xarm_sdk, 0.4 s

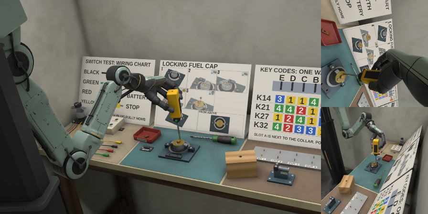R 506 -345 202, -10 -63 -77, 99 -17 1, 36, tips 15 26 149, 27 80 149, 5 83 149, -16 85 144. Camera -899 -640 949, 86 21 -46, 15 -98 -16
arm.set_servo_cartesian([506.4, -344.8, 201.7, 179.3, 39.9, 79.9])
arm.set_gripper_position(267)
arm.move_thumb(14.7, 26.4, 148.7)
arm.move_index(27.3, 80.0, 148.9)
arm.move_middle(5.3, 83.3, 148.5)
arm.move_ring(-16.2, 84.8, 144.3)

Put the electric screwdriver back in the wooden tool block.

arm.set_servo_cartesian([504.1, -346.2, 199.7, 180.3, 39.9, 81.4])
arm.set_gripper_position(156)
arm.move_thumb(32.2, 65.4, 134.7)
arm.move_index(26.6, 66.5, 145.3)
arm.move_middle(4.9, 75.9, 147.7)
arm.move_ring(-15.8, 79.2, 143.4)
